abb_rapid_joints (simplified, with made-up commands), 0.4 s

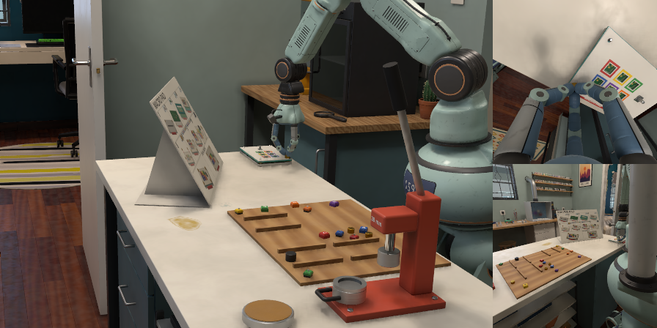R joints 56 42 102 11 33 22, 263 -424 43, 0 0 -100, 6 -100 0, 3, tips 0 -10 146, 9 3 145, -9 4 146. Torso joints 286. Base. Camera 1094 1587 590, -32 -91 -26, -95 32 2
MoveAbsJ [55.8,41.8,101.9,10.9,32.6,21.9], v10, fine, tool0;
g_MoveTo 3.5;
Set_thumb [0.0,-10.0,146.4];
Set_index [8.8,3.1,145.5];
Set_middle [-8.9,4.4,145.6];
Set_torso [285.6];
Set_base [0.0,0.0,0.0];

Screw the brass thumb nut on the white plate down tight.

MoveAbsJ [55.5,43.9,100.9,11.0,32.2,77.3], v30, fine, tool0;
g_MoveTo 0.0;
Set_thumb [0.0,-3.6,143.3];
Set_index [1.7,1.0,141.7];
Set_middle [-1.6,1.3,141.7];
Set_torso [284.8];
Set_base [0.0,0.1,0.0];
